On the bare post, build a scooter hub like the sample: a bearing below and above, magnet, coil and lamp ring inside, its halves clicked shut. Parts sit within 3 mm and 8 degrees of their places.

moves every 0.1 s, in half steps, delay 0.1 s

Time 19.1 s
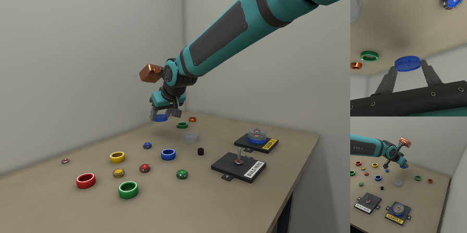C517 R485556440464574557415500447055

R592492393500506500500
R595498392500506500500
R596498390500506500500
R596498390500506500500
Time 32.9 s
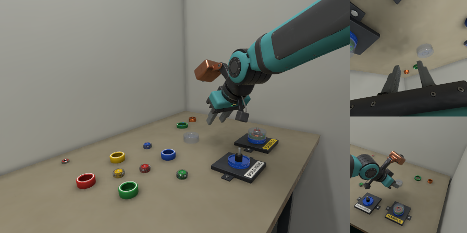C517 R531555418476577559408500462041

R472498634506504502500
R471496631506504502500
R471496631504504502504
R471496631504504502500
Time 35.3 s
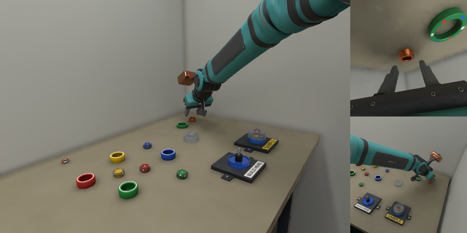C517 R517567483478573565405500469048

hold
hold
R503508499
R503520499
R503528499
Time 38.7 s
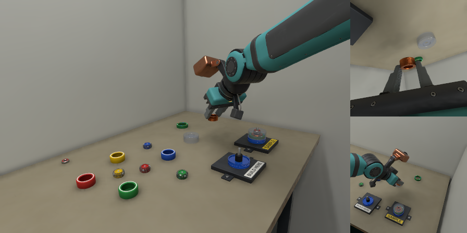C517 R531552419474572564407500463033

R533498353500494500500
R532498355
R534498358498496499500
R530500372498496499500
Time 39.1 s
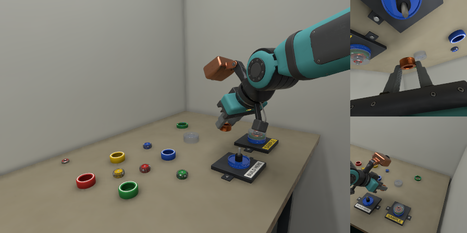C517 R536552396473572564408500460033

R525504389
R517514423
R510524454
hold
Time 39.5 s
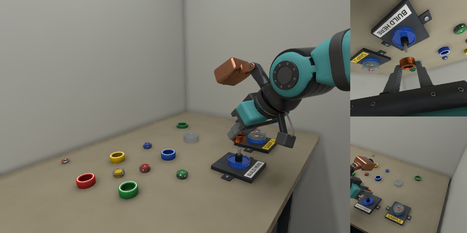C517 R539554378472572563409500459033

R502512494
hold
R502500501
hold
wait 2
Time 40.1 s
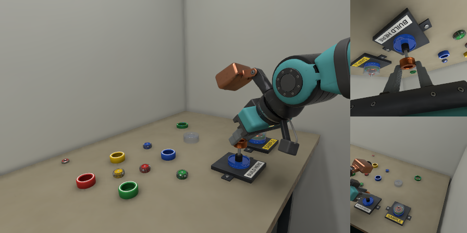C517 R540556377472573563409500459033

hold
R501500503
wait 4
R500514500
R500530500
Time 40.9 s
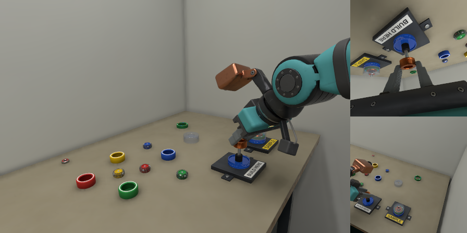C517 R540556377472573563409500459033

R500542500500498500500
R500544500
R502540501
R502538501
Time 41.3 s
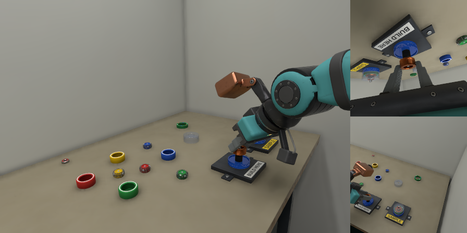C517 R540562377471572563409500458033

R502526501
hold
R500502500
hold
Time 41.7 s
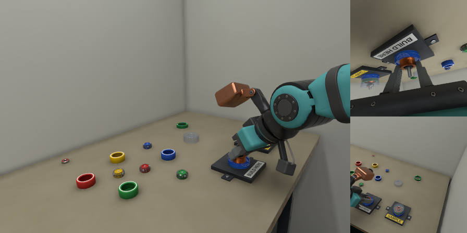C517 R540567377471573563409500458033

hold
R500500500500500500510
hold
hold
hold
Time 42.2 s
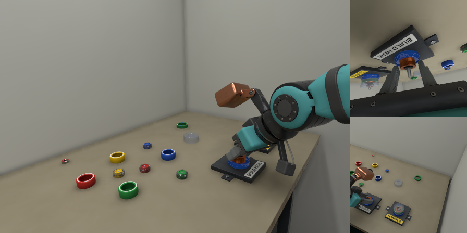C517 R540567377471572563409500458043

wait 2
R502480501
R501460503
R495436517500496500500
R484426539500492500504
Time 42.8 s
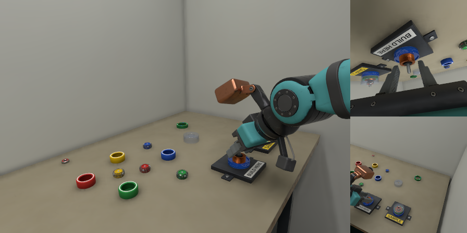C517 R540563378471572563409500458043

R470442572500482500500
R458466600500476500500
R451488616500472500500
R448498624500472500505
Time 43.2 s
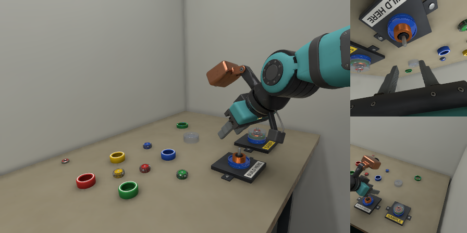C517 R535555389465573559414501449047

R447500625500470500500
R450500624500470500503
R448498624499470502500
R449498622499470502500
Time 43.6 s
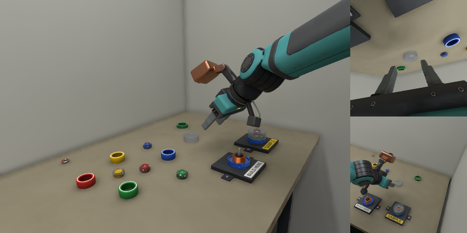C517 R526555410456573552424501436055

R449498622500470500500
R449498622500470500505
R449496622502470501500
R449496622502470501500
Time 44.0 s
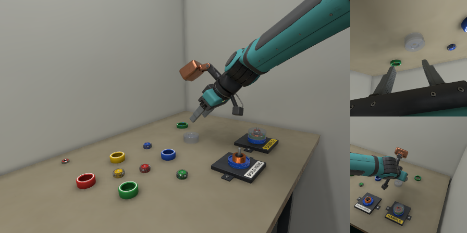C517 R518555430448574544436500423060

R450498620502470501500
R448500619500472500505
R449508615500472500500
R453522606500474500500
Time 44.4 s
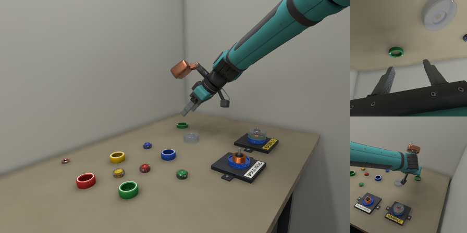C517 R509555450442574534449500414065

R468544577500480500500
R481558546
R492556518501496503500
R498546504
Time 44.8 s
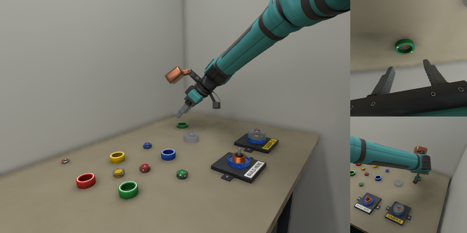C517 R504563463439574528459500409065

R501528498
hold
hold
hold
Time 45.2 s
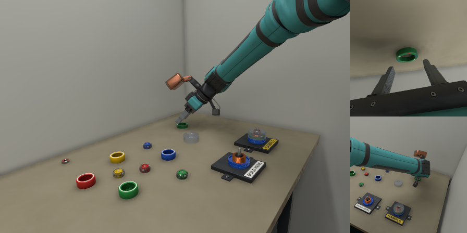C517 R504568463438573528459500409065

hold
R501496498
hold
R500494496
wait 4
R501508498
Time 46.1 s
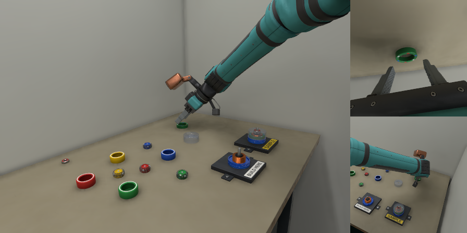C517 R504568463438573528459500409065

R501518498
R501524498
R501522498
hold
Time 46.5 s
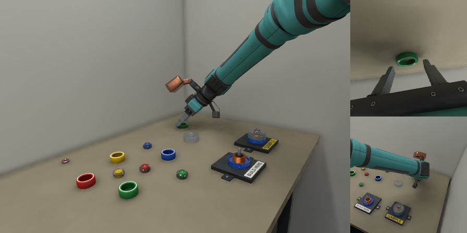C517 R504571463438573528459500409065

R501504498
hold
R501498498500500500492
R501496498
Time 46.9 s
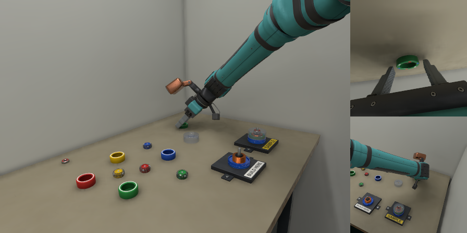C517 R504572463438573528459500409065

hold
R501496498500500500492
hold
R501496498500500500492
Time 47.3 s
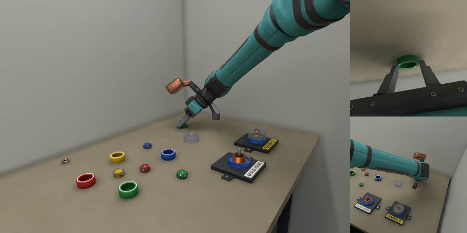C517 R504572463438573528459500409049

hold
hold
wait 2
R501478498
R502454496
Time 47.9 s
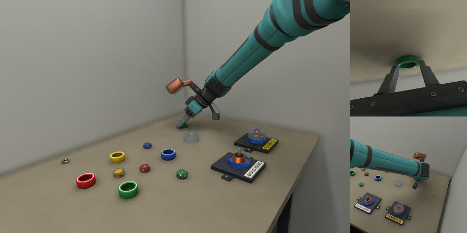C517 R504572463438574528459500409048

R503420493500502500500
R507398483501506498500
R517402459500518500500
R527418435502532501500
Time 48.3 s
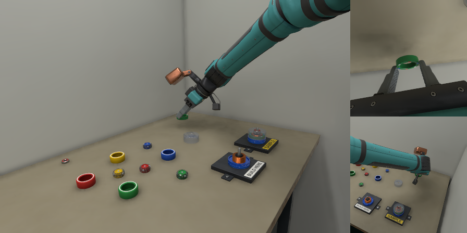C517 R504560462439574529457500410048

R537450416502542501500
R542474405502546501500
R543492403500548500500
R543498403500548500500
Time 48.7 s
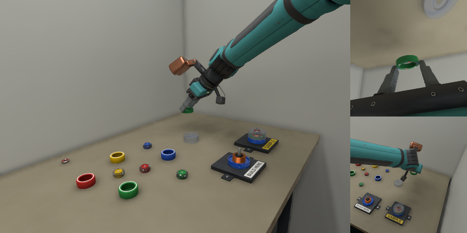C517 R510552449446573542438500422048

R543498403500550500500
R544498401501548498500
R545496402501548498500
R544496401500548500500
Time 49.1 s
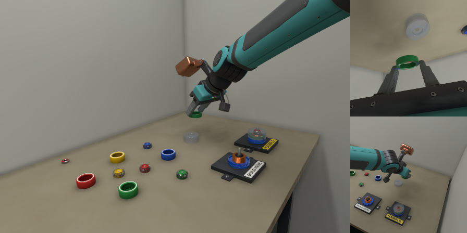C517 R517552433460573555419500442048

R544498401500550500500
R544498401500550500500
R544498401500550500500
R545498402500550500500
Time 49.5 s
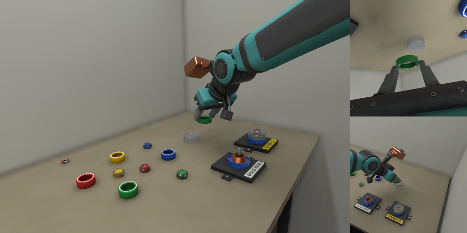C517 R523553417477573564406500466048

R545498404500550500500
R546498405500550500500
R546498405500550500500
R547496403500550500500
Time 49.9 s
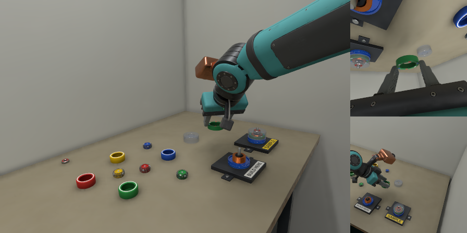C517 R530553401495573568400500493048

R546496405500550500500
R544498406498548499500
R540502415498544499500
R534506425498536499500
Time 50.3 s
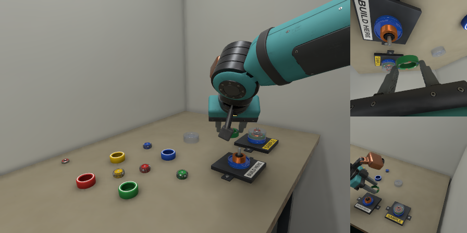C517 R537552386514573567402500520048

R524516447498526499500
R515524469
R505520487
hold
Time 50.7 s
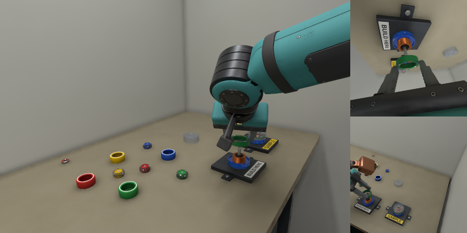C517 R541555377523573564406500534048

hold
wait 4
R502500501
hold
hold
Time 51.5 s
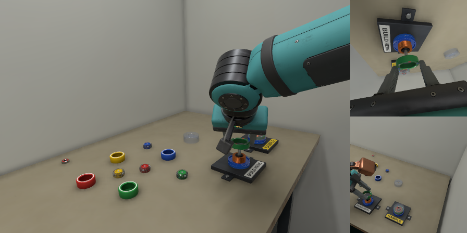C517 R541556377523573564406500534048

hold
R503512499500502500500
R503526499
R502536501
R500538500
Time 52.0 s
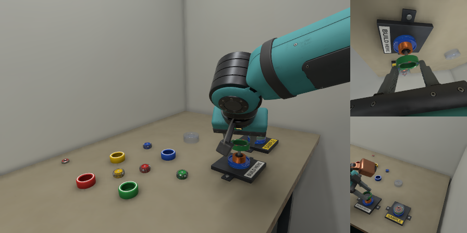C517 R541558377524573564406500535048

R500534500
R501530498
R501526498
R501522498
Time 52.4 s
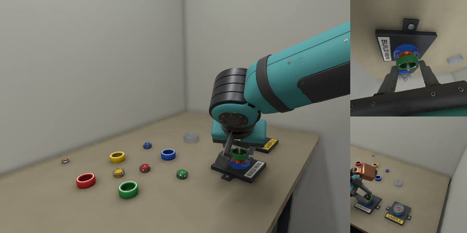C517 R541564377524573563406500535048

hold
hold
R503500499
hold
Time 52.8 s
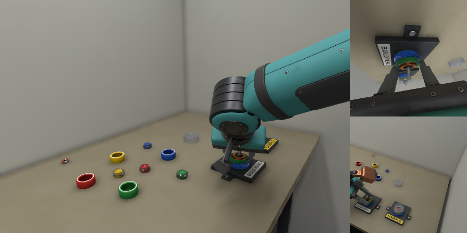C517 R541567377524573564406500535048

hold
R503500499500500500510
hold
hold
R500498500
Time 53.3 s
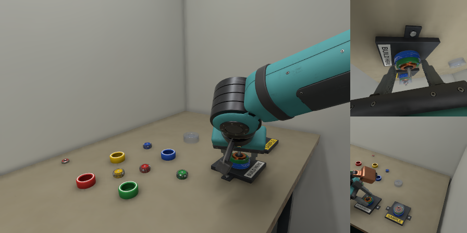C517 R541567377524573563406500535058

hold
hold
R503478499
R499458502500498500500
R490434518500492500500
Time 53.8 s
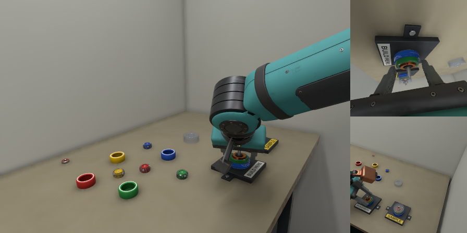C517 R541566377524573563406500535058

R478426536499482502504
R462442564499470502500
R450466583499460502500
R443488595498454499500
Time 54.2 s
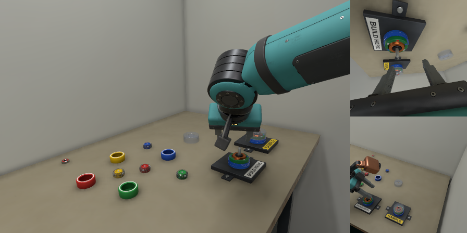C517 R537556384516574565403500524062

R440496601498452499505
R440498603500450500500
R440500603499450502500
R440498603499450502500
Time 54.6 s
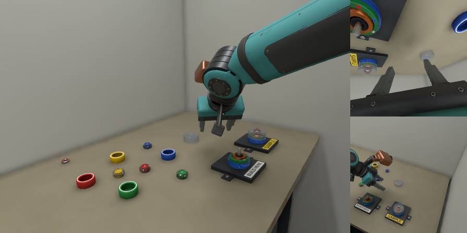C517 R527555400499575566400501498067

R440498603499450502504
R439502600500450500500
R442508597500454500500
R452528578500462500500
